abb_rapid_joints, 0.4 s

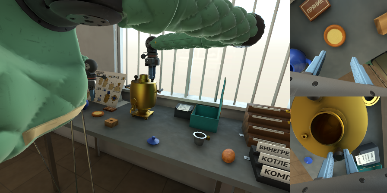R joints 87 37 -92 106 -95 90 165, 744 -92 289, 0 -5 -100, 100 -9 0, 25. L joints 94 58 -122 129 73 -67 24, 553 256 141, 0 -1 -100, -77 -64 1, 59. Torso joints 787. Base. Camera -143 -465 437, 87 41 -28, 44 -90 3
T_ROB_R: MoveAbsJ [86.9,37.0,-91.8,106.5,-94.8,89.5,164.9], vmax, fine, tool0;
T_ROB_R: g_MoveTo 24.5;
T_ROB_L: MoveAbsJ [94.0,58.1,-121.5,129.2,72.7,-66.6,24.1], vmax, fine, tool0;
T_ROB_L: g_MoveTo 59.5;
Set_torso [786.6];
Set_base [0.0,0.0,0.0];

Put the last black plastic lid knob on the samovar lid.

T_ROB_R: MoveAbsJ [88.3,37.6,-93.3,107.6,-95.6,87.3,120.2], vmax, fine, tool0;
T_ROB_R: g_MoveTo 39.5;
T_ROB_L: MoveAbsJ [94.4,58.2,-121.4,129.5,73.1,-66.9,24.0], vmax, fine, tool0;
Set_torso [782.0];
Set_base [0.1,0.0,0.0];
